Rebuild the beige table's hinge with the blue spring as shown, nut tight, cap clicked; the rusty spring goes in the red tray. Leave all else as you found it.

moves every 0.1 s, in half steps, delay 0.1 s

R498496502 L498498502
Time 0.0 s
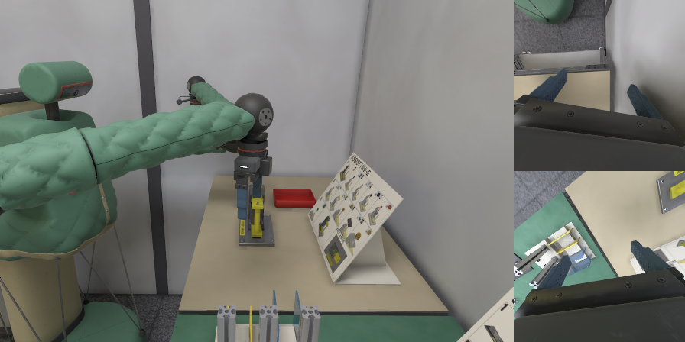C520 R500592428500600500525500597110e398553354 L433599643500600500525500597110e482573534

hold
R498490502e510500505 L498492502e499508488
R498484502e510492505 L498486502e499500488
R498474502e510484505 L498476502e499492488
R496470502e510478505 L498472502e499486488
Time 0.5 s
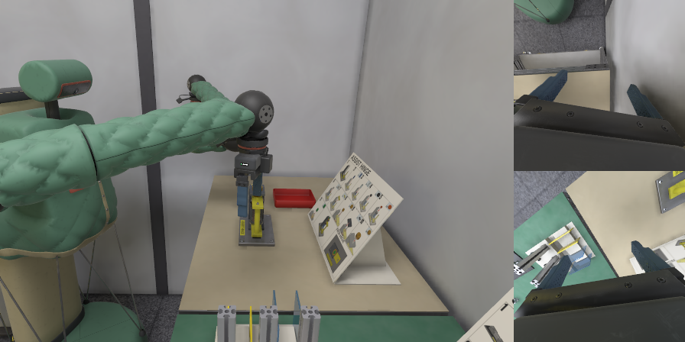C520 R500589428500600500525500597110e398550354 L433596643500600500525500597110e482571534

R498464502e512472505 L498464502e499480488
R498456502e512464505 L498458502e499472488
R498452502e512460505 L498454502e499468488
R498446502e510456507 L498448502e497464488
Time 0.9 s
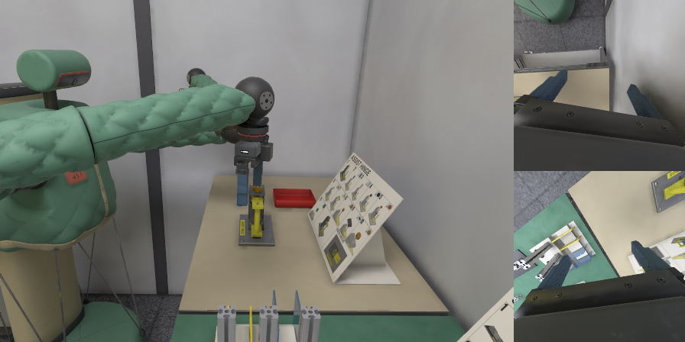C520 R500581428500600500525500597110e398542354 L433588643500600500525500597110e482562534

R498440502e510456507 L498440502e497460488
R498440502e512458507 L498442502e497462488
R498444502e512458507 L498446502e497464488
R498450502e512460507 L498452502e499468488
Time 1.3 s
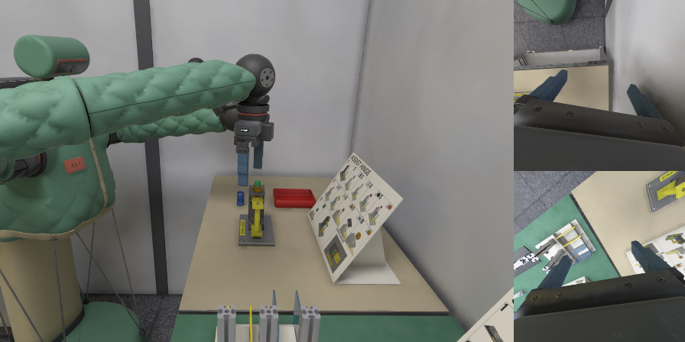C520 R500570428500600500525500597110e398532355 L433576643500600500525500597110e482552534

R498454502e512460505 L498456502e499470488
R498450502e512458505 L498452504e499468488
R498448504e512458507 L498450504e499468488
R498450504e512460507 L498452502e499468488
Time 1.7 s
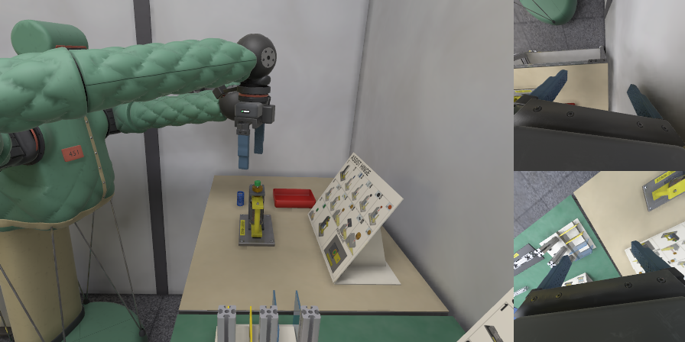C520 R500560428500600500525500597110e398522355 L433567643500600500525500597110e482542534

R496452502e512460505 L496454502e499470486
R496452502e512460505 L498454502e499468486
R498448502e512458507 L498450502e497466486
R498450502e512460507 L498452502e497468486
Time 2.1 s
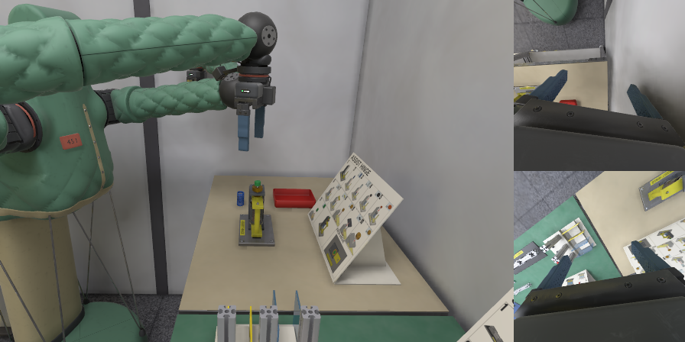C520 R500550428500600500525500597110e398512354 L433557643500600500525500597110e482532534

R498454502e512464507 L496456502e499474488
R498454502e512464507 L498456502e499474488
R498456502e512464507 L498458504e499474486
R498454502e512464507 L498456504e499472486
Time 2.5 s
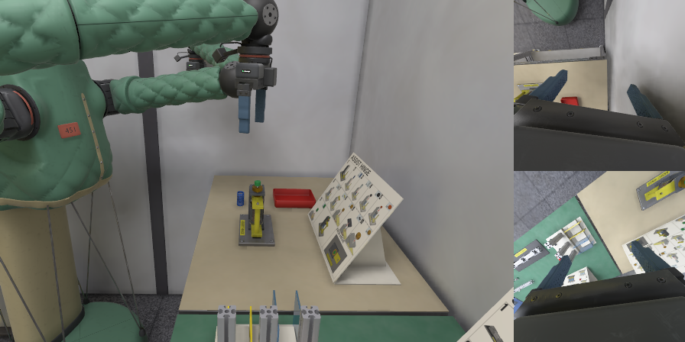C520 R500542428500600500525500597110e398504355 L433549643500600500525500597110e482524534

R498454502e512464507 L498456502e499472486
R496456504e512464507 L498456502e499474486
R498454504e512464507 L498456502e499474486
R498454502e514464507 L496456502e499474486
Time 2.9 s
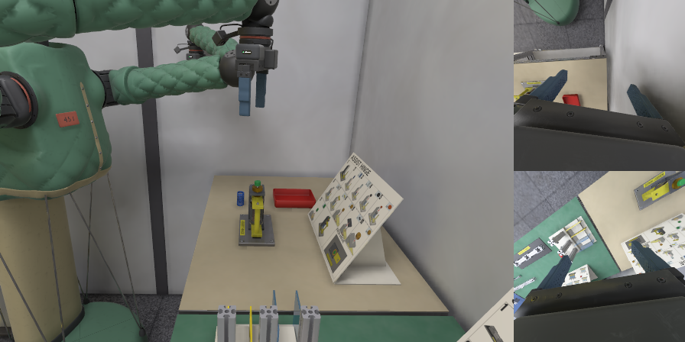C520 R500533428500600500525500597110e398495355 L433540643500600500525500597110e482515534

R498454502e512464507 L496456502e499472486
R496452502e512462507 L498454504e499472486
R496456502e512466507 L498458504e499476486
R498458502e514468507 L498460502e499478486
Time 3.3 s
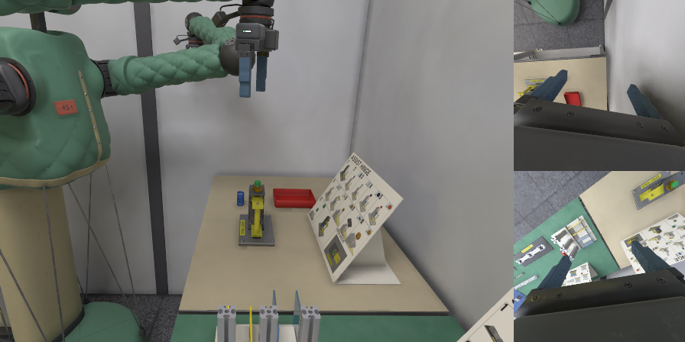C520 R500524428500600500525500597110e398486354 L433531643500600500525500597110e482506535

R498456504e514464507 L498458502e499474484
R498452504e514460507 L498454502e499470484
R498448502e512458507 L498450504e497468486
R496452502e512462507 L496454504e497472486
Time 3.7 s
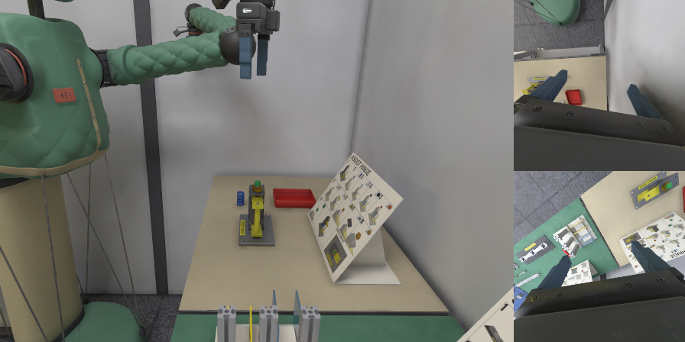C520 R500515428500600500525500597110e398477354 L433522643500600500525500597110e482497535

R496454502e512464507 L496456502e497474486
R498458504e514466507 L496458502e499476484
R498458502e514464507 L498458502e499476484
R498452502e514462507 L498454504e499472484
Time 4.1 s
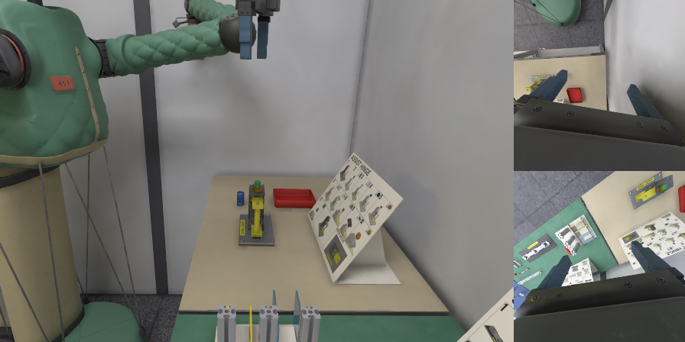C520 R500507428500600500525500597110e398469354 L433514643500600500525500597110e482488535

R498450502e514460507 L498452504e497470484
R498452504e514462507 L498454504e497472484
R496456504e514464507 L496458502e499476484
R496460502e514464507 L496462502e499478484
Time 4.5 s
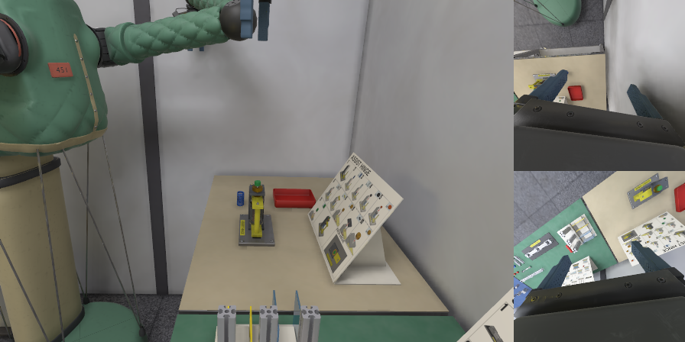C520 R500498428500600500525500597110e398460354 L433505643500600500525500597110e482479535

R498464502e514466505 L498466502e499480484
R498472502e514476507 L498474504e499488484
R498480502e514488507 L498482504e497498484
R498486502e515498509 L496488502
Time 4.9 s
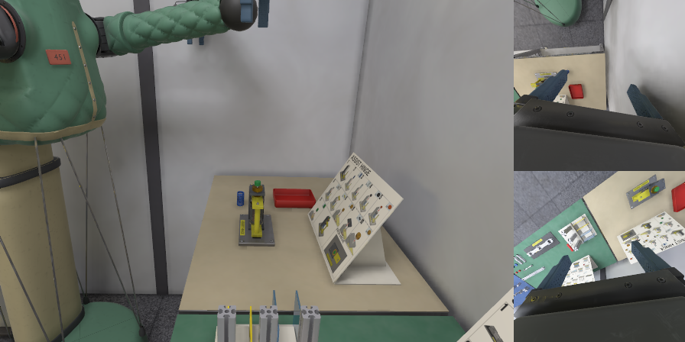C520 R500493428500600500525500597110e398453354 L433500643500600500525500597110e482474535

hold
hold
L498498504
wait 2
B501499501
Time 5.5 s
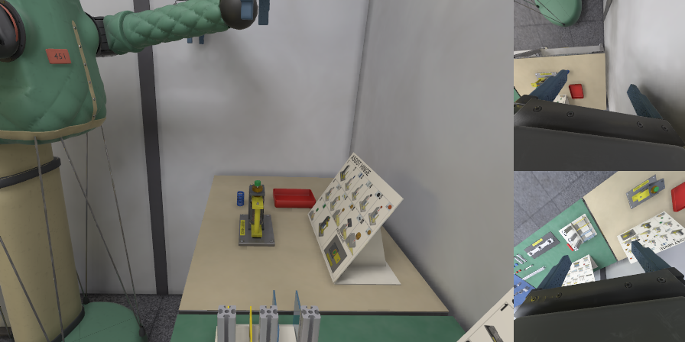C520 R500492428500600500525500597110e398453354 L433499643500600500525500597110e482473535

B504497505
B509492512
B514487519
L502498498 B518483525
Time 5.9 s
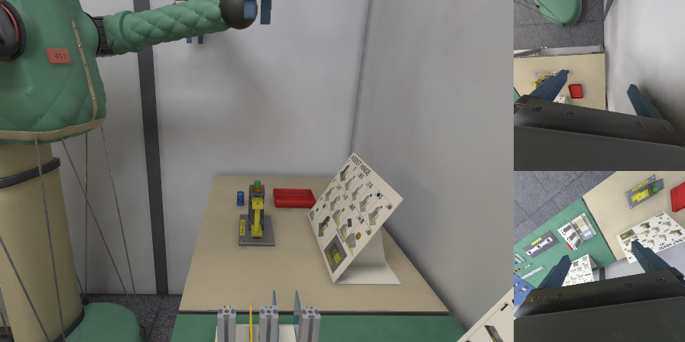C520 R504491430500600500523500597110e406453353 L431499643500600500523500597110e484473535

B523480530
B527477536
B528476538
B529474539
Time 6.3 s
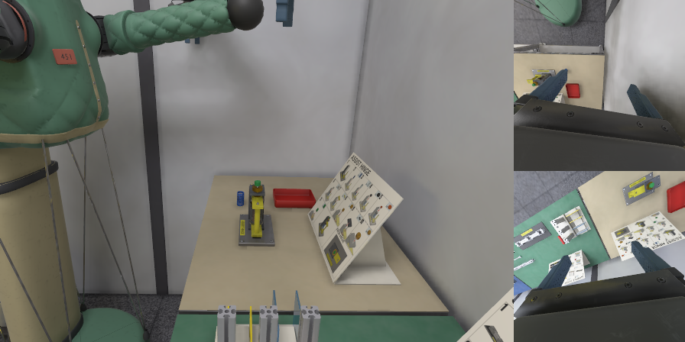C520 R519492435500600500514500599110e430453351 L428499641500600500514500599110e490473540

B529475538
B528476537
B525479533
B522481529
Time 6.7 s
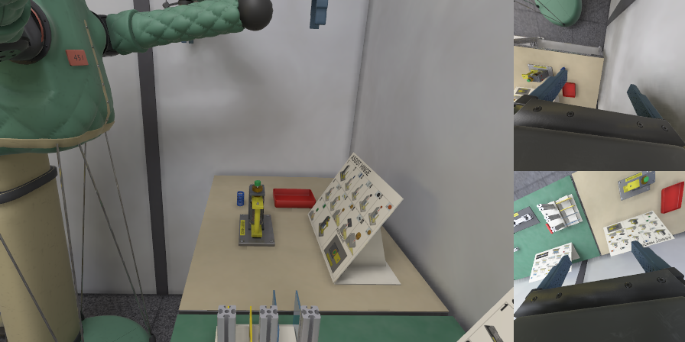C520 R536492444500600500504500600110e455453350 L424499639500600500504500600110e496473545

B517485523
B512489516
B507494509
hold
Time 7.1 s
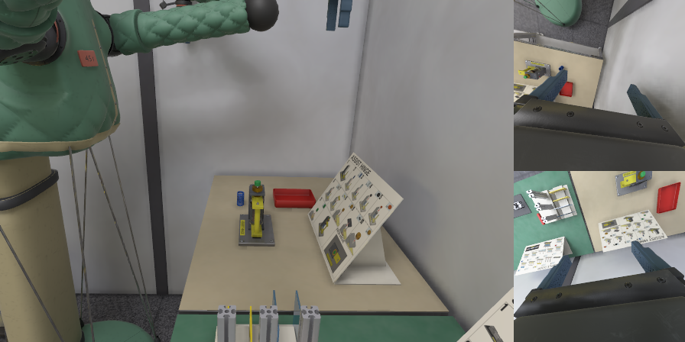C520 R545492450500600500498500600110e467453351 L422499638500600500498500600110e499472548

hold
hold
hold
hold
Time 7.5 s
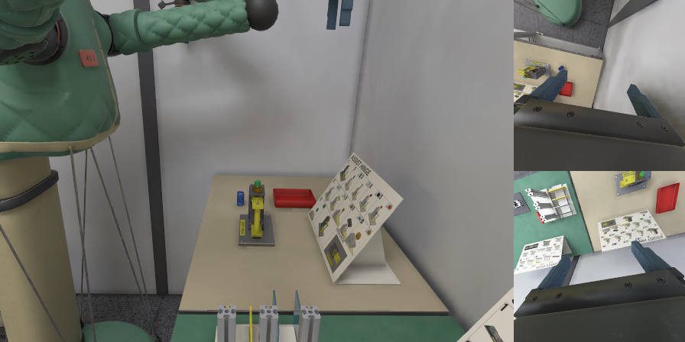C520 R545491450500600500498500600110e468453351 L421499638500600500498500600110e499473548

hold
hold
hold
hold
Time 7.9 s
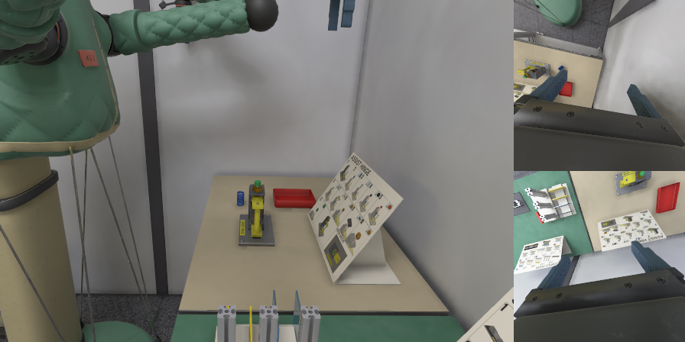C520 R546492450500600500498500600110e468453351 L422499638500600500498500600110e499473548

R487512513500508500460 L495500503
R482530525500518500460
R475552540500528500460
R469564548500534500460
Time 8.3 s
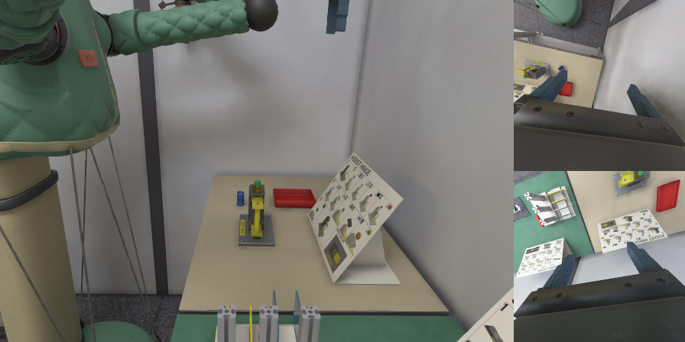C520 R543496453500600500506500600074e469454352 L421499638500600500498500600110e499473548

R466574554500538500500e525516524 L498498502
R463574555500540500500
R461572555500540500500
R462572553500540500500
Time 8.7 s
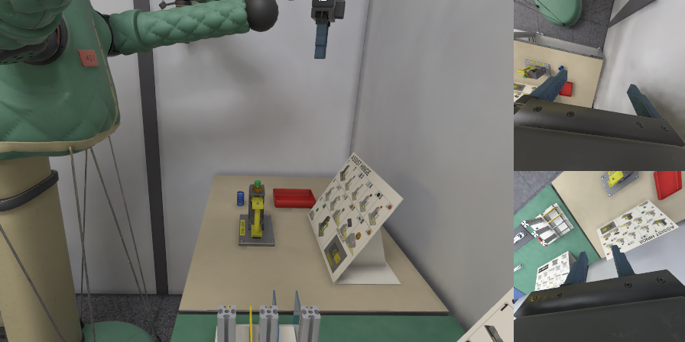C520 R537512464500600500533500594044e473457355 L422499638500600500498500600110e499473548

R464572553500540498500
R464574553500540500500e533520538
R464574553500542500500e532518540
R464574553500540500500e534520542
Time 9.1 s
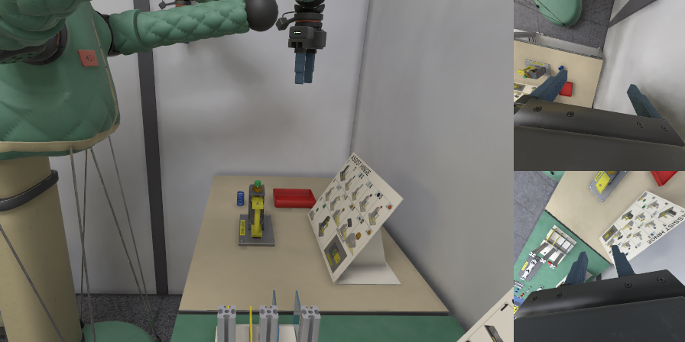C520 R530528474500600500558500581044e478459361 L421499638500600500498500600110e499473547

R464574553502540498500
R464574553502540498500
R462574553500540500500
R462574553500540500500e536528551
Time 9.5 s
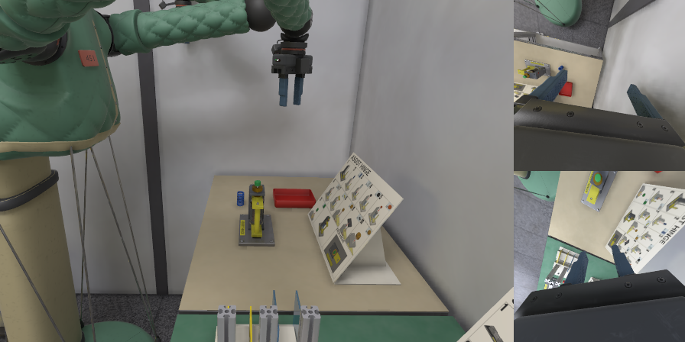C520 R523543485500600500579500561044e484464369 L421499638500600500498500600110e499473548

R464574551500540500500e535530553
R464572551500540500500e535534555
R462574551500540500500e535538557
R464572551500540498500e533540556
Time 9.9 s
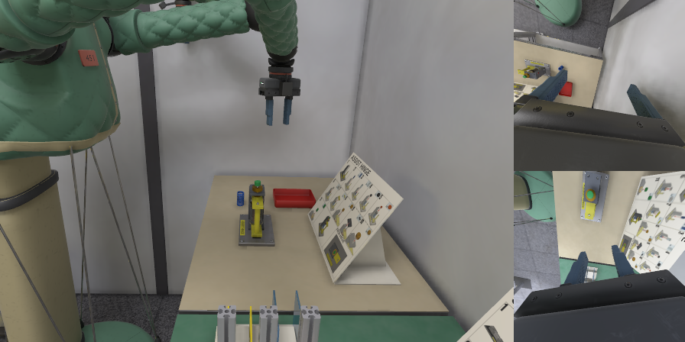C520 R516559496500600499593500536044e490469380 L421499638500600500498500600110e499473548

R464572551500540498500e532542558
R462574553502540500500e531544562
R464574551502540500500e529550562
R465574548500540500500e526552557
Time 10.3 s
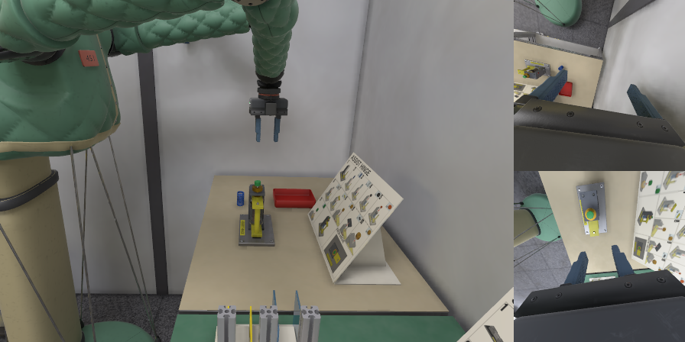C520 R509575507500600500600500508044e496476392 L421499638500600500498500600110e499473548

R465576546500538498500
R471576541500534498500
R480566526500520500500
R489548512502508500500 L497496497
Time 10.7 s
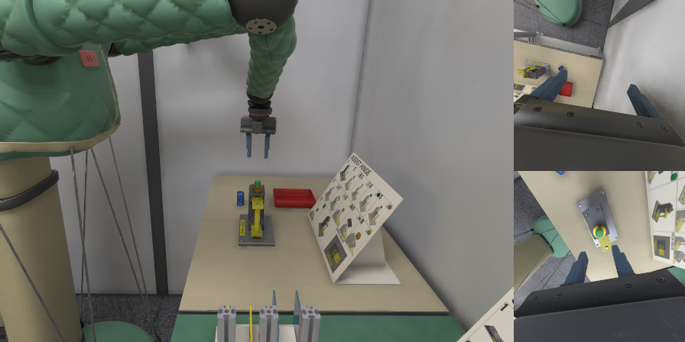C520 R503591516500600499598500482044e500486402 L421499639500600500498500600110e499473547

R494526501
hold
hold
hold
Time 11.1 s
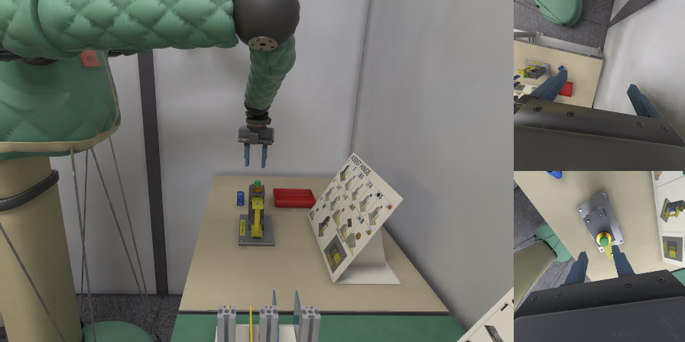C520 R502597517500600500598500481044e500488403 L421499638500600500498500600110e499473547

hold
hold
hold
hold
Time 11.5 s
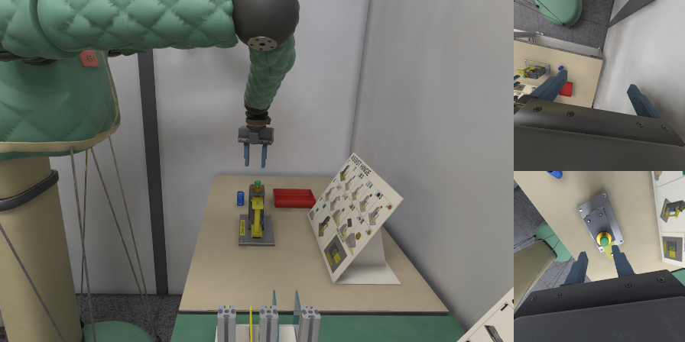C520 R502596517500600500598500481044e500488403 L421499639500600500498500600110e499473548

R497496495
hold
hold
R497496497
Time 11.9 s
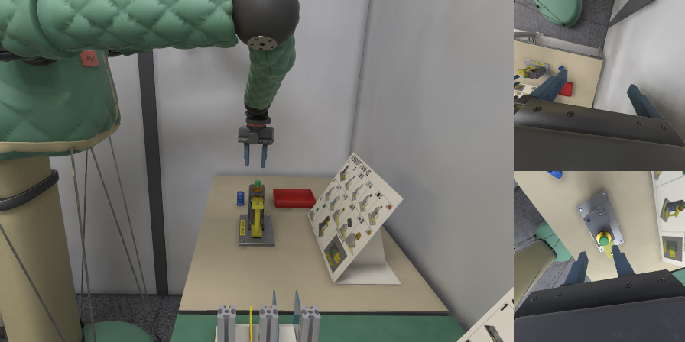C520 R502596517500600500598500481044e500488402 L421499638500600500498500600110e499473548

hold
hold
R503514497
R507534495
R510558494e505542515
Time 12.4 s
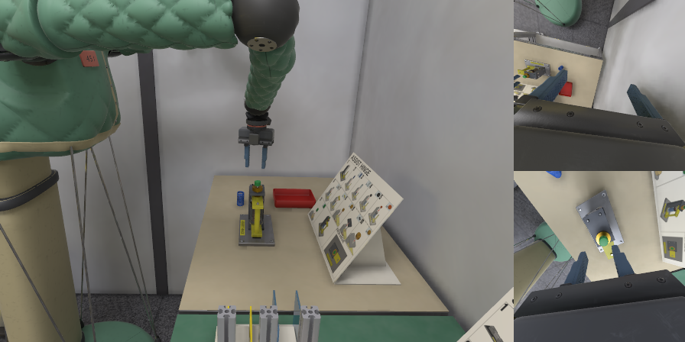C520 R503600517500600500598500481044e500491403 L421499639500600500498500600110e499473548

R510566494e505542515
R505554497e505540515
R500534498e502530509
R498510500e501518504
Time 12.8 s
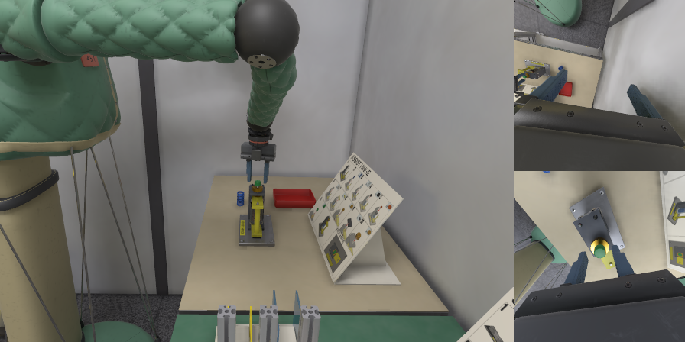C520 R505611516500600500598500481044e501496405 L422499639500600500498500600110e499473548

R497502497
hold
hold
hold
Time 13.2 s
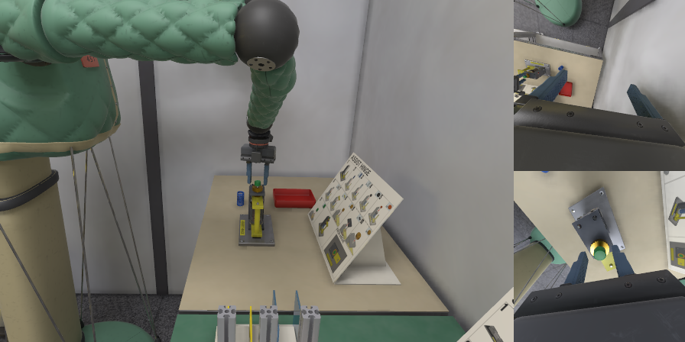C520 R505612516500600500598500481044e501497405 L421499638500600500498500600110e499473548

R498498500500500500460
R498498500500500500460
R497498497500500500460
R497496497500500500462
hold
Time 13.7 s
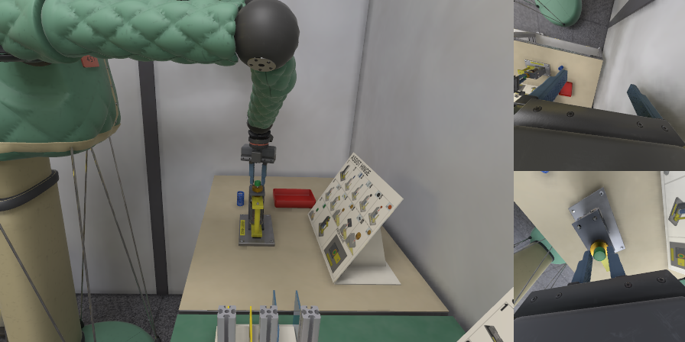C520 R505612516500600500598500481021e501497405 L421499639500600500498500600110e499473548

hold
R497494497
R497482497500504500500
R492468500500510500500
R474458515500522500500
